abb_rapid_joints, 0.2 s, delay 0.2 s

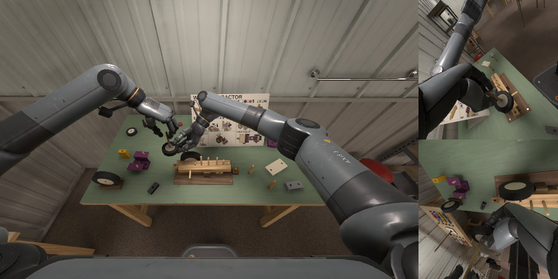R joints 70 19 -68 57 131 -81 87, 497 141 1047, -70 71 7, -5 5 -100, 12, tips 17 33 123, 25 62 124, 6 61 124, -14 42 57. L joints 41 70 -29 119 109 -76 -39, 481 160 1136, -2 0 -100, 1 100 0, 17, tips 17 -31 124, 25 -64 125, 6 -64 125, -13 -40 66. Torso joints 777. Base. Head 0 50. Camera 127 0 1527, 64 0 -77, 0 -100 0
T_ROB_R: MoveAbsJ [70.2,19.0,-68.4,57.2,130.8,-81.3,86.8], vmax, fine, tool0;
T_ROB_R: g_MoveTo 12.2;
T_ROB_R: Set_thumb [17.0,33.0,122.7];
T_ROB_R: Set_index [24.9,61.9,123.9];
T_ROB_R: Set_middle [5.6,61.4,123.8];
T_ROB_R: Set_ring [-13.5,42.5,57.0];
T_ROB_L: MoveAbsJ [40.6,70.3,-29.2,119.3,108.5,-76.2,-39.2], vmax, fine, tool0;
T_ROB_L: g_MoveTo 16.6;
T_ROB_L: Set_thumb [17.1,-30.8,123.6];
T_ROB_L: Set_index [25.1,-64.0,124.5];
T_ROB_L: Set_middle [5.6,-63.9,124.5];
T_ROB_L: Set_ring [-13.1,-39.9,66.3];
Set_torso [776.9];
Set_base [0.0,0.0,0.0];
Set_head [0.1,50.0];

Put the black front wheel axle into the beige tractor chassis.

T_ROB_R: MoveAbsJ [70.0,18.1,-68.6,55.7,130.0,-81.4,86.0], vmax, fine, tool0;
T_ROB_R: g_MoveTo 0.0;
T_ROB_R: Set_thumb [19.8,57.4,112.7];
T_ROB_R: Set_index [23.9,50.5,119.9];
T_ROB_R: Set_middle [5.6,48.5,117.9];
T_ROB_R: Set_ring [-13.3,41.7,57.7];
T_ROB_L: MoveAbsJ [42.5,71.5,-26.6,118.8,111.5,-78.6,-37.8], vmax, fine, tool0;
T_ROB_L: g_MoveTo 16.7;
T_ROB_L: Set_thumb [17.1,-31.0,123.1];
T_ROB_L: Set_index [25.0,-63.0,124.5];
T_ROB_L: Set_middle [5.6,-63.5,124.4];
T_ROB_L: Set_ring [-13.4,-39.6,66.2];
Set_base [0.1,0.0,0.0];
